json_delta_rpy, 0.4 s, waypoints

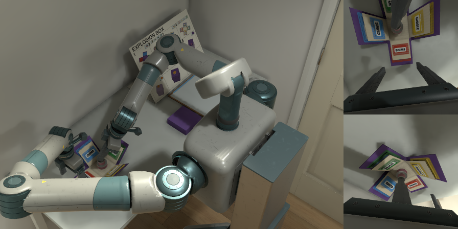R 545 136 58, 33 34 -88, -71 70 0, 0. L 546 280 61, 0 0 -100, -100 -4 0, 111. Base. Camera -356 746 1431, 44 -52 -73, -77 -64 0

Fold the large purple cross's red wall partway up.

{"right": {"position": {"x": -0.3, "y": -0.7, "z": -4.8}, "rotation": {"roll": 0.0, "pitch": 0.4, "yaw": -0.2}}, "left": {"position": {"x": -3.1, "y": 1.2, "z": -19.3}, "rotation": {"roll": -0.1, "pitch": 0.1, "yaw": -1.5}}, "base": {"forward": 0.1, "left": 0.1, "turn_left": 0.0}}
